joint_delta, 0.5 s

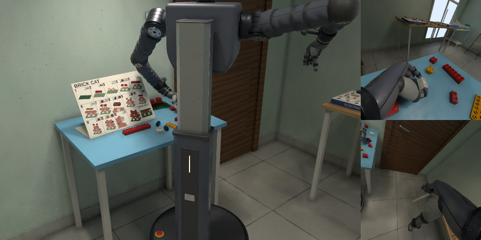R joints 66 128 -79 131 111 -40 -26, 290 -451 373, 0 0 -100, 94 34 0, 96, tips 15 -12 123, 21 106 124, 4 106 125, -13 107 122, -28 104 102. L joints 40 38 -79 44 140 -70 -67, 412 229 34, -60 -43 -67, -58 81 0, 16, tips 15 -24 124, 15 -66 125, 6 -45 63, -10 -42 56, -22 -42 51. Torso joints 831. Base. Camera -1300 -342 722, 87 30 -39, 32 -95 -1

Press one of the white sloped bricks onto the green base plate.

Rt500500500 L497484503470499492487485t501491498i501508498m500500500r500500501l501501501 B500500500
